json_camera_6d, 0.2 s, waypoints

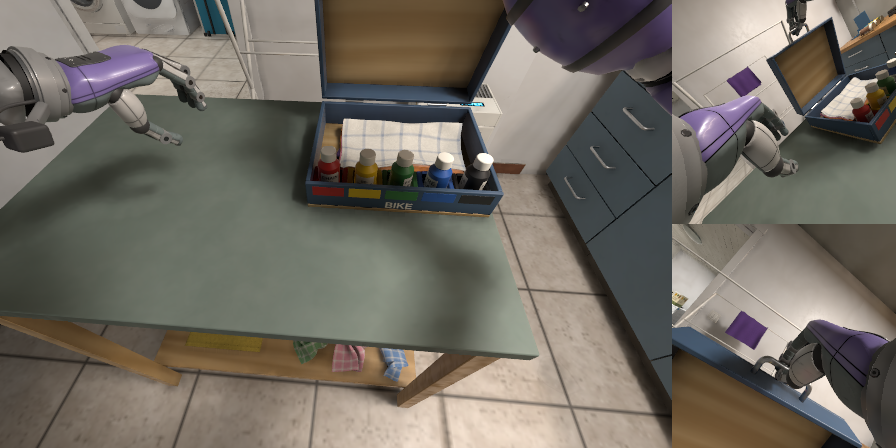R 120 -412 378, 5 -26 97, 4 -97 -26, 0, tips 15 40 124, 21 51 124, 5 50 123, -13 53 121. L -216 -150 409, 25 23 94, -47 88 -9, 44, tips 15 -17 125, 21 -76 125, 4 -76 126, -12 -77 121. Base. Head 5 52. Camera 396, 0 -62 -79
{"right": {"position": [0.120, -0.412, 0.378], "rotation": [-0.998, -0.050, 0.043, 0.037, -0.965, -0.259], "gripper": 0.000, "thumb": [0.015, 0.040, 0.124], "index": [0.021, 0.051, 0.124], "middle": [0.005, 0.050, 0.123], "ring": [-0.013, 0.053, 0.121]}, "left": {"position": [-0.216, -0.150, 0.409], "rotation": [0.849, 0.415, -0.326, -0.466, 0.880, -0.094], "gripper": 0.044, "thumb": [0.015, -0.017, 0.125], "index": [0.021, -0.076, 0.125], "middle": [0.004, -0.076, 0.126], "ring": [-0.012, -0.077, 0.121]}, "base": [0.000, 0.000, 0.000], "head": [0.088, 0.907]}

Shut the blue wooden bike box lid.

{"right": {"position": [0.117, -0.392, 0.365], "rotation": [-0.998, -0.051, 0.042, 0.037, -0.961, -0.275], "gripper": 0.001, "thumb": [0.018, 0.056, 0.118], "index": [0.020, 0.045, 0.122], "middle": [0.005, 0.049, 0.123], "ring": [-0.012, 0.051, 0.120]}, "left": {"position": [-0.217, -0.150, 0.408], "rotation": [0.850, 0.416, -0.325, -0.466, 0.880, -0.093], "gripper": 0.044, "thumb": [0.015, -0.017, 0.124], "index": [0.021, -0.076, 0.125], "middle": [0.004, -0.076, 0.126], "ring": [-0.012, -0.076, 0.121]}, "base": [0.000, 0.000, 0.000], "head": [0.089, 0.907]}
